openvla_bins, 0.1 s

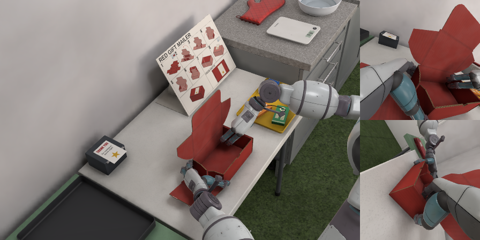R 206 71 1768, -38 48 79, -60 52 -61, 30, tips 21 33 153, 30 83 154, 5 84 154. L 111 203 1651, 52 -11 85, 82 36 -46, 119, tips 17 23 146, 31 -138 147, 6 -136 151. Base. Camera 1338, -8 -72 -69

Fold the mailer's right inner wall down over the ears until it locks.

132 128 126 122 135 117 71 128 129 128 128 128 128 128 128 128 128 128 128 128 128 128 255 128 128 128 128 128 128 128 128 128 128 128 128
